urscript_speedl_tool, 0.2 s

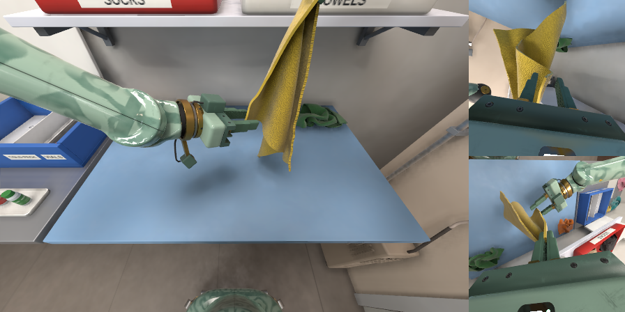R 104 11 277, -52 85 10, -85 -51 -13, 3. L 28 217 290, 81 34 48, -51 -1 86, 35. Base. Head 0 50. Camera 1229, 0 77 64, 100 0 0

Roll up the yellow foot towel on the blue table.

speedl(in_tool([0.000, 0.000, 0.000, 0.00, 0.00, 0.00]), a=5) # right
rq_move(255) # right
speedl(in_tool([0.000, 0.000, 0.000, 0.00, 0.00, 0.00]), a=5) # left
rq_move(173) # left
set_base([0.000, 0.000, 0.00])
set_head([0.00, 0.00])
